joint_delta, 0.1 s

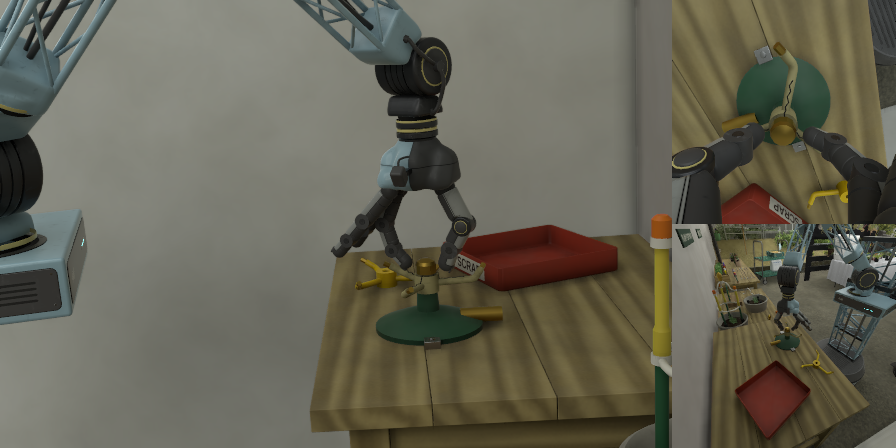R joints 45 42 54 110 -43 51 -112, 676 -51 111, 0 1 -100, -80 61 0, 41, tips 0 -34 176, 30 125 157, 0 31 178, -30 124 157. Torso joints 474. Camera 308 -1335 466, 18 96 -22, 98 -20 -8

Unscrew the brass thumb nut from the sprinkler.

R462471442499550477699499t500500500i500499500m500500500r500501500
